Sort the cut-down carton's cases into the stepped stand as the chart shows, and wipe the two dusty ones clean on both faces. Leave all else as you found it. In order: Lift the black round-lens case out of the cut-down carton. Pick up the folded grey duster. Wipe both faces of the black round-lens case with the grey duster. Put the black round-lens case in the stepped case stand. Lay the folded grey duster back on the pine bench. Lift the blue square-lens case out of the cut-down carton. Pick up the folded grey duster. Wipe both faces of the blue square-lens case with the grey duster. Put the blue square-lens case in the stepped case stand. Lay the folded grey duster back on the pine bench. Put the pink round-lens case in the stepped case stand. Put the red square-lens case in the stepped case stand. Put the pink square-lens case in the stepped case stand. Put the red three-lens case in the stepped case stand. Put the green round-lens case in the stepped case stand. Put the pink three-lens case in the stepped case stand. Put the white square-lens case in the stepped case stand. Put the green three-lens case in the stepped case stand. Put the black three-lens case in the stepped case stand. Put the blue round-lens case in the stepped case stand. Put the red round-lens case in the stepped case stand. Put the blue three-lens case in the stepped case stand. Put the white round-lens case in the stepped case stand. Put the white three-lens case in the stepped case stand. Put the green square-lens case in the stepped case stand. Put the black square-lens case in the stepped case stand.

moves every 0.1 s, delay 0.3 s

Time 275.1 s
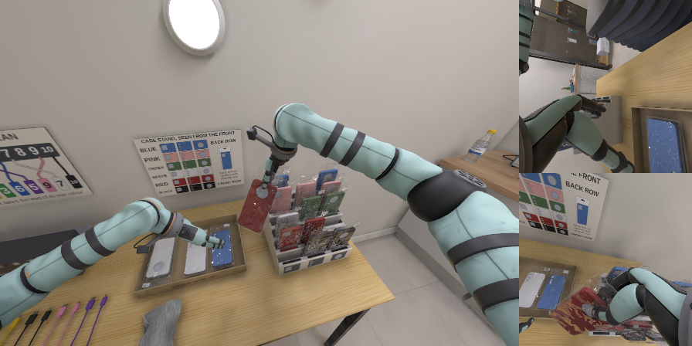C535 R512576350466589470520538590006t513527605i520546606m506546605e584549301 L461624335512588545404498529081t513511603i518412605m503411605e386592273 E506532

R552486502511490497500 L502525518488487500500
R552490501511490497500 L502525518488487500500
R552495500512490497500e532519479 L502524518488487500500
R552498500512490497500 L502523518488487500500
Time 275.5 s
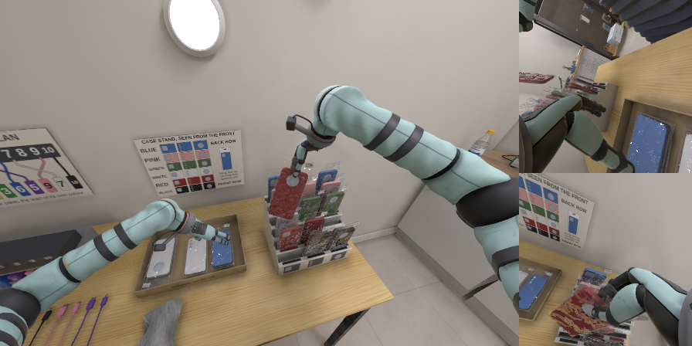C535 R534568352474595481507522597006t513527605i520546606m506546605e601550294 L462636343505596528400503509081t513511603i518412605m503411605e392596279 E506532

R553501501512491497500 L502522517489487500500
R552502501511491497500 L502519515491489500500
R548502501510491497500 L501514510494492500500
R542502501510492497500 L500507506496495500500
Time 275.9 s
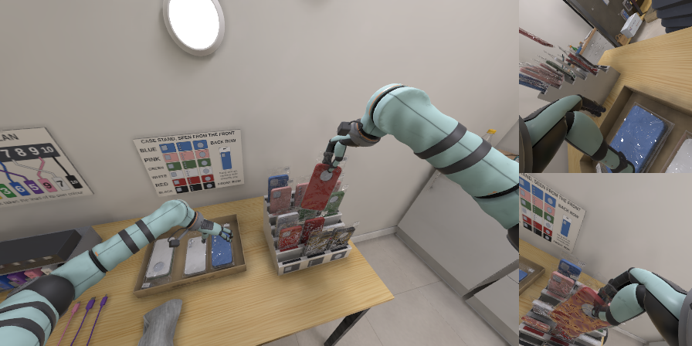C535 R557566353480598496493503600006t513527605i520546606m506546605e615558282 L462648351502600510401503488081t513511603i518412605m503411605e401599285 E506532

R529501500507494498500e509514486
R517500499504497498500e503509494 L499499500
R507500499502499499500
R501499499 L499499499
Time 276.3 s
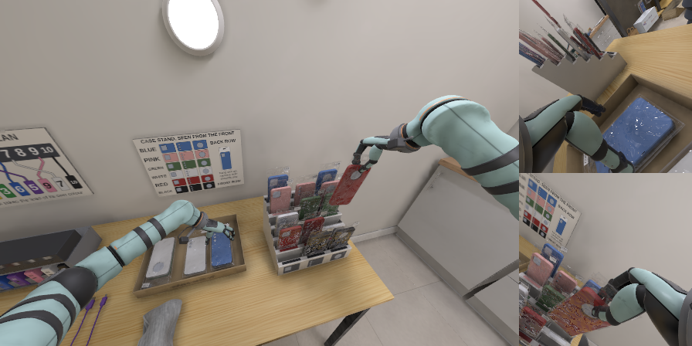C535 R577568354484598509480488597007t513527605i520546606m506546605e622565273 L463653355501600500402501478081t513511603i518412605m503411605e404600288 E506532

hold
Rt502514495m499494497
hold
hold
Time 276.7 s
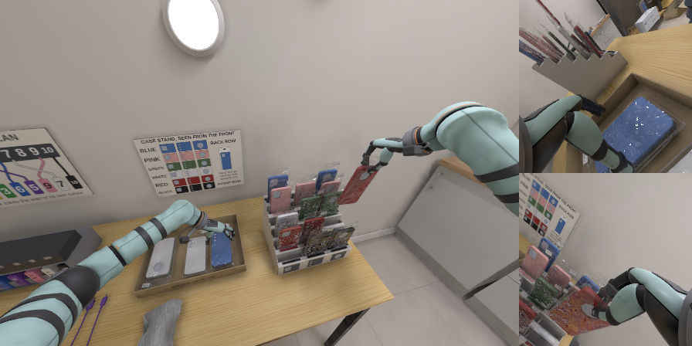C535 R580568355484598511478486597007t513527605i520546606m506546605e623566272 L463654355501600501402501478081t513511603i518412605m503411605e405600288 E506532

R499498499 L499498499
R498499499
hold
hold
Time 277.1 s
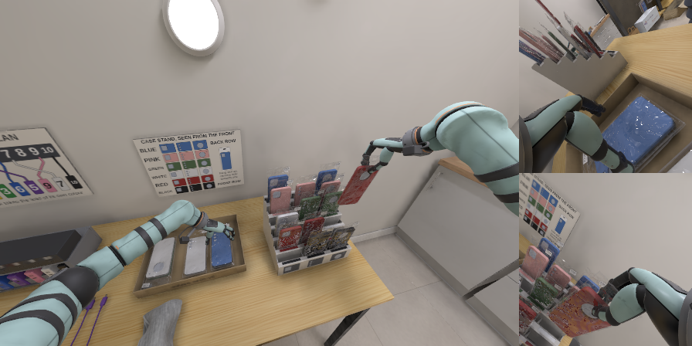C535 R580568355484598511478486597006t513527604i520546606m505546605e623566272 L462654355501600501402501478081t513511603i518412605m503411605e405600288 E506532

hold
hold
L499498499
hold
hold
L500499499
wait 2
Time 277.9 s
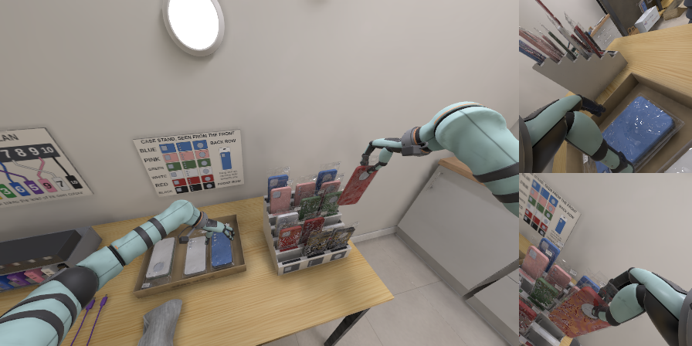C535 R580569355484598511478486597006t513527604i520546606m505546605e623566272 L462654355501600501402501478081t513511603i518412605m503411605e404600288 E506532

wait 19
Rt501513496i498493497
hold
hold
Lt500498501i500501500m500502500
R499504499500499500500 Lt500502499i500497498m500498499
R499511500 L500500499
R499523499499499500500 L500501499
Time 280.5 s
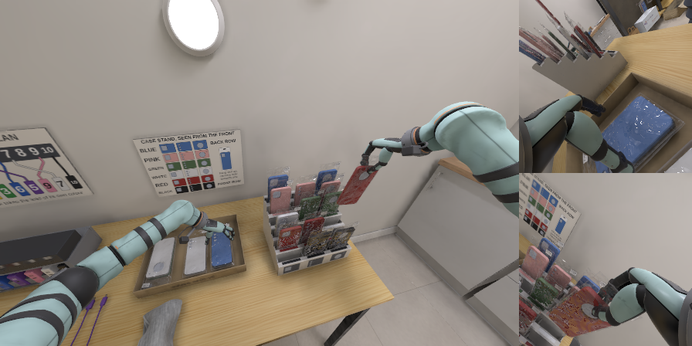C535 R580569355484598511478486597006t513527604i520546605m505546605e623566272 L462654355501600501402501478081t513511603i518412605m503411605e405600288 E506532

R499534498 L500502499500499499500
R499542497 L500503500
R500546496 L500503500
R500547496e496532488 L500504499
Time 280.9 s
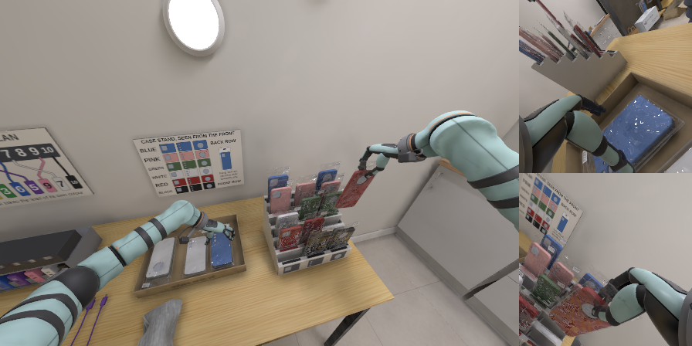C535 R579577355484598510477487596006t513527604i520546605m505546605e623572270 L462654355501600501403501478081t513513602i518413605m503409604e405601288 E506532

R499544497 L500505499
R498535500500499500500 L499506499
R498524503500498500500 L499505499
R498513504500496500500 L500504499
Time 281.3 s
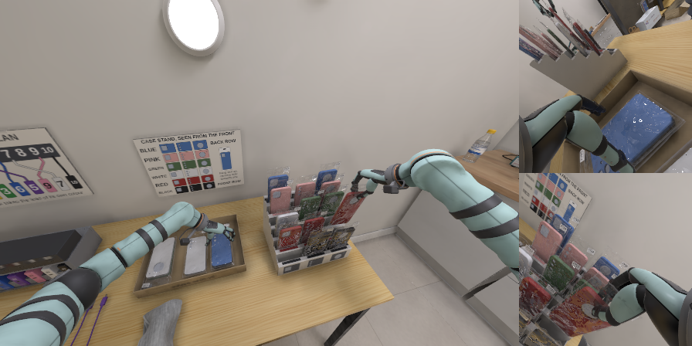C535 R579598354484598509477487596006t513527604i520546605m505546605e622585265 L462657355502600500403502477081t513513602i518413605m503409604e406602288 E506532

R498505504501495500500 L500504499
R499502503 L500503499
R500502502500501500500 L500502499
R503502502500503500500 L500501499
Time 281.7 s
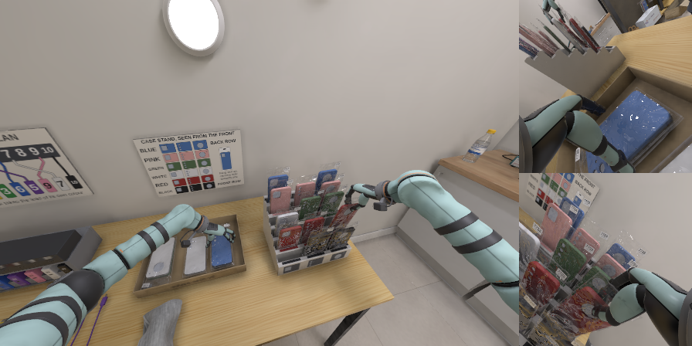C535 R579608355483598509472487595006t513527604i520546605m505546605e620589265 L462660355502600500403502477081t513513602i518412605m503409604e407603288 E506532

R506502501500503500500 L500501499
R506501500500502500500
R502500499500502499500 L499500499
R496505497501502497500
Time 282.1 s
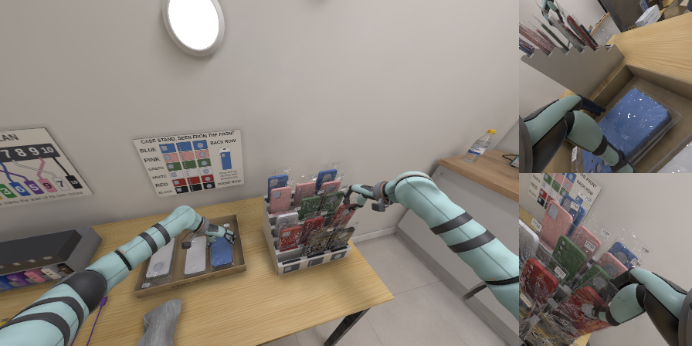C535 R579609357483598509473487595006t513527604i520546605m505546605e619589265 L462661355502600500403502477081t513513602i518412605m503409604e408603288 E506532

R490512495502501495500 L500499499
R486516494502500493500 L500500499
R486518494502500492500
R490516495502500494500
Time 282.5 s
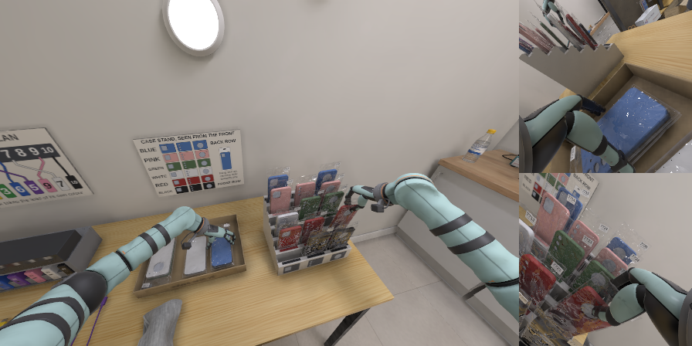C535 R579612357487599510476487596006t513527604i520546605m505546605e619591264 L462662355502600500403502477081t513513602i518412605m503409604e408604287 E506532

R495512497
R498506498
hold
hold
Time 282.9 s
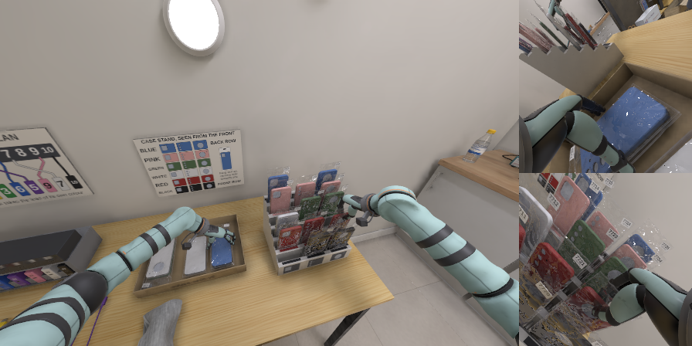C535 R575620355496599513474486596006t513527604i520546605m505546605e617595263 L462662355502600500403502477081t513513602i518412604m503409604e408604287 E506532

hold
Rt500507498i500497499m500497499 Lt500491502i500506501m500505501
Rt500501500i500499500m500499500 Lt500485502i500512501m500510501
Rt500499500i500501500m500501500 Lt500486502i500511500m500511501
Rt500499500i499502500m500502500 Lt500500501i500497499
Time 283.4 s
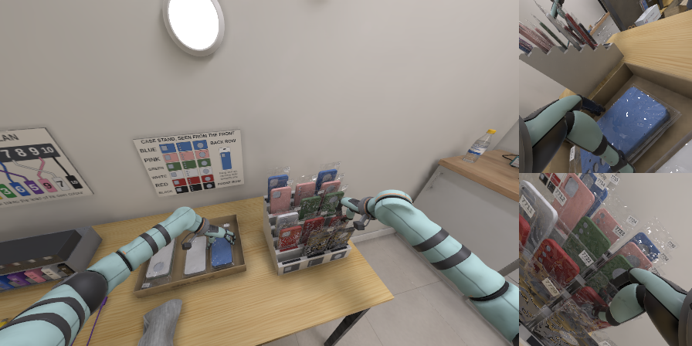C535 R575621355496599513474486596007t513527604i520546605m505546605e617596263 L462662355502600500403502477081t513513602i518412605m503409604e408604287 E506532

Rt500498500i500502500m500502500 Lt500497501i500498500m500499500
Rt500498500i500503500m500503500 Lt500493502i500502502m500500501
Rt500492500i500510500m500510500 Lt500492502i500503501
Rt500488500i500514500m500515500 Lt500491502i500506501m500504500
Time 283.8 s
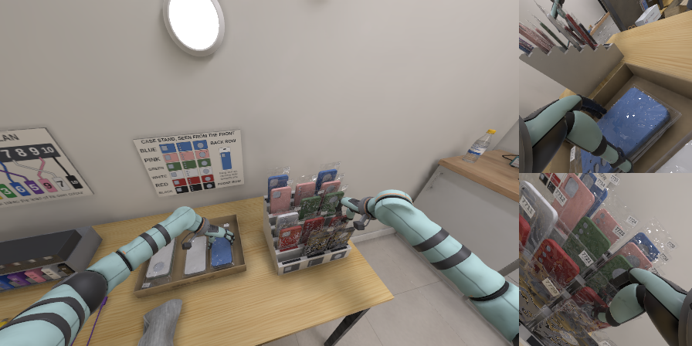C535 R575621355496599513474486596010t513525605i520548606m505547606e617596263 L462662355502600501403502477079t513508604i518417605m503417605e408604288 E506532

Rt500485500i500517500m500517500 Lm500505500
Rt500491500
R500499499 Lt500491502
Rt500494499
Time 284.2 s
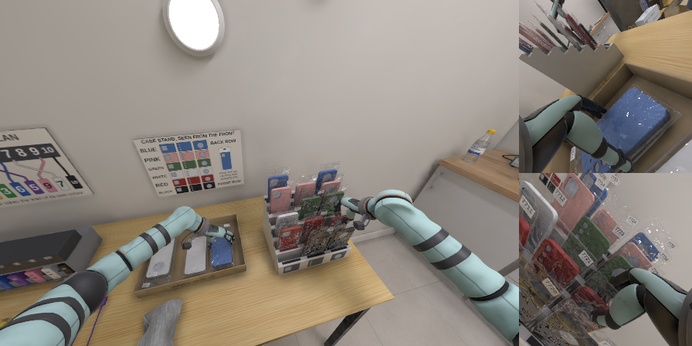C535 R575621355496599513474486596031t513516605i520559606m506560606e617596263 L462662355502600501403502477078t513507604i518416606m503416605e408604288 E506532

Rt500494499
Rt500493499 Lt500489502i500505501
Rt500491500
Lt500487502i500507501m500505500
R501498497t500490500
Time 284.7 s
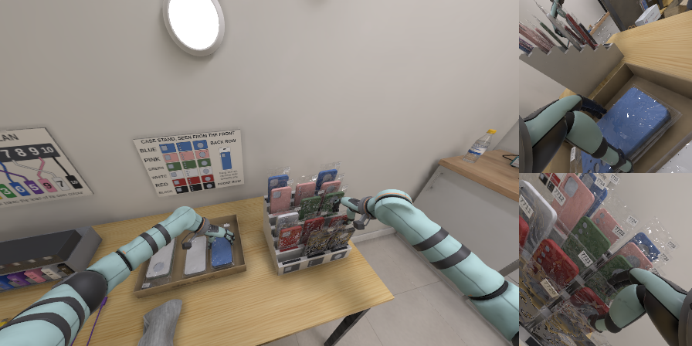C535 R575621355496599513474487596042t513514604i520568606m506568606e617596263 L462662355502600500403502477077t513507604i518417606m503417605e408603287 E506532

R501497497t500490500
R501495497t500489500
R500494497t500489499
R500489497
R500481496
R500471496t499490499
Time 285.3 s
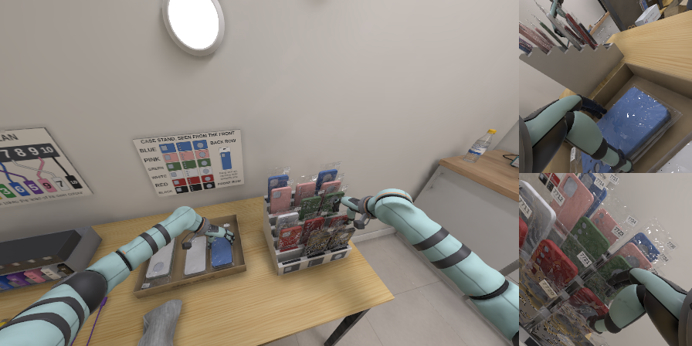C535 R575620355496599513474487596045t513511605i520568606m506568606e617595263 L462662355502600500403502477077t513507604i518417606m503417605e408603287 E506532

R500464499
R497459500498501500500t500503501
R491457499496502500500t500508501 L500498500
R483457498493503501500 L499493499
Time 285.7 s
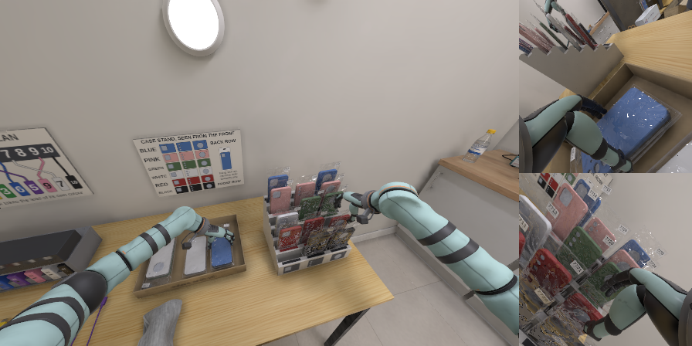C535 R575611355496599513474486596054t513502604i520568606m506568606e619589266 L462662355502600501403502477076t512506604i518417606m503417605e408604288 E506532

R475458496489504503500t500505500 L499488499
R470458494487505503500e484466532 L500480498501501499500
R469459494486505503500 L500470497501502499500
R468460495486506503500 L500468495504505500500
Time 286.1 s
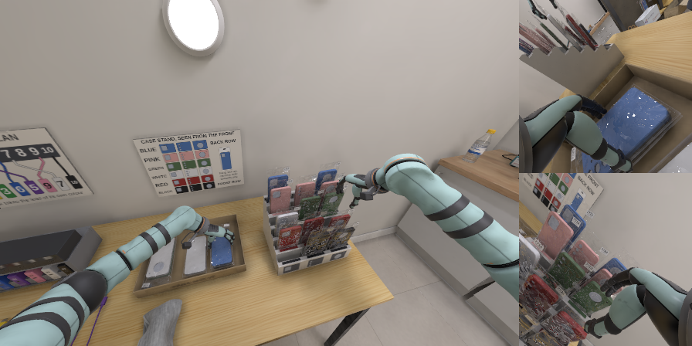C535 R569593354495600505478494597048t513508605i520568606m506568606e617576276 L462660355502600500403502477076t512506604i518418606m503417605e407603288 E506532

R467460495486506503500 L502474491509509500500
R465465496486507503500 L503479488512512500500
R461472497487508504500 L502482488513513500500
R457481498487509504500 L502483488513513500500
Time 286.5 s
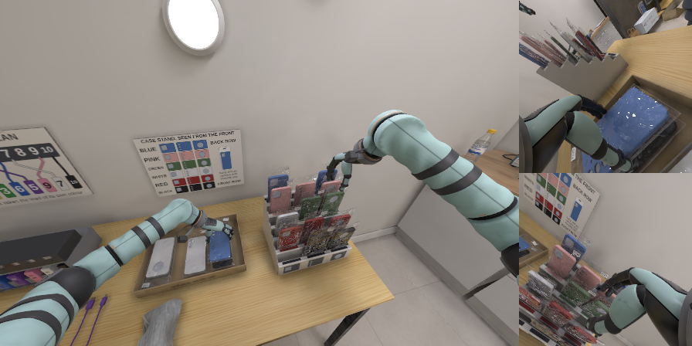C535 R555575351490598484487514598046t513510604i520568606m506568606e608558288 L463648354502600506402503483076t512506604i518418606m503417605e401599286 E506532

R455492500487511504500 L503483488513513501500
R454503502489512504500e461492517 L503483489513514501500
R454512502491512503500e462501515 L503483488513514500500e495502491
R457519503492511503500 L503483488513513500500
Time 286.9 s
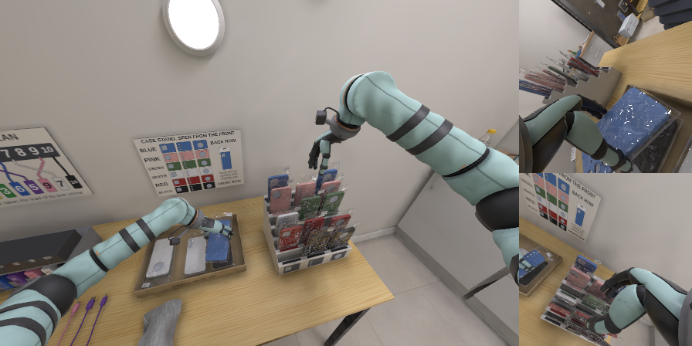C535 R537565350482592466498535594046t513510604i520568606m506568606e594545297 L464641350505597525400504503076t513506604i518418606m503417605e396598282 E506532

R459524504493511503500 L503484488513513500500
R461527504494511503500 L502483488513513501500
R463530504495511503500 L503483488513513501500
R464532505496511502500 L503483489513514500500t502488502i499507501m500505500
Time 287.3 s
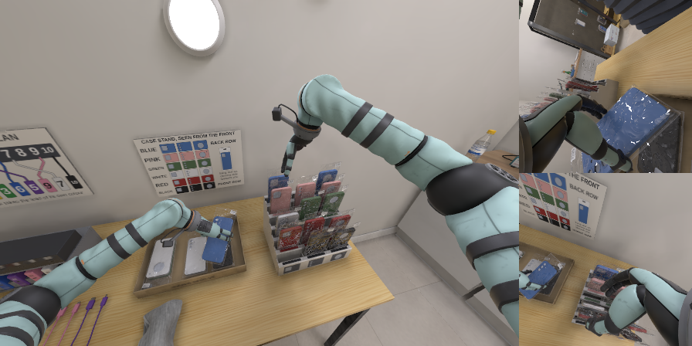C535 R517572352471585456512549586046t513510604i520568606m506568606e577546302 L465634346511590543403500524076t513506604i518418606m503417605e393598277 E506532

R464533505496511502500 L503484489513514500500
R466531505496510502500 L503484489512513500500
R470528504497509502500 L502485490511511500500
R477522502498507502500 L502488492509509500500t499487502
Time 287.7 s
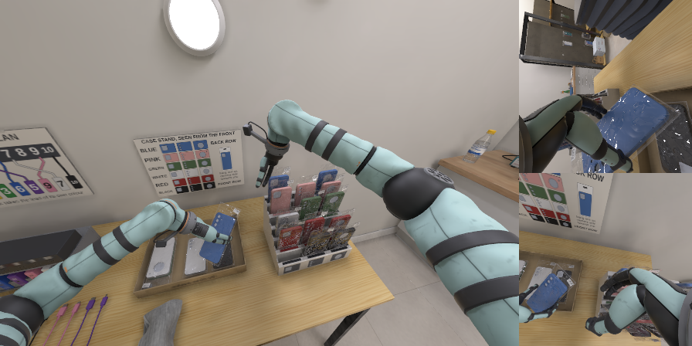C535 R499585355461580454525557578046t512510604i520568606m506568606e562552304 L466627341521579557410492543076t513506604i518418606m503417605e390597274 E506532

R485514501499504501500 L502491494506506500500
R493507500500502501500 L502495496504504501500
hold
R501499499501501500500 L502498499500500500500
